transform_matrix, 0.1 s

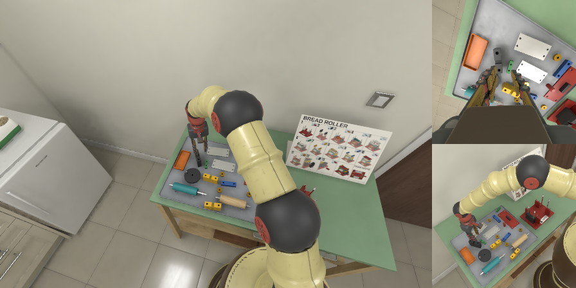R 676 231 139, -2 -1 -100, 17 -98 1, 36. Base. Camera 56 190 974, 61 -4 -79, -6 -100 0
matrix: 0.985 0.173 -0.016 0.676 0.172 -0.985 -0.014 0.231 -0.018 0.011 -1.000 0.139; gripper: 0.036
base: 0.000 0.000 0.000

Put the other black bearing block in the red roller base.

matrix: 0.979 0.202 -0.008 0.690 0.202 -0.979 -0.008 0.251 -0.009 0.006 -1.000 0.111
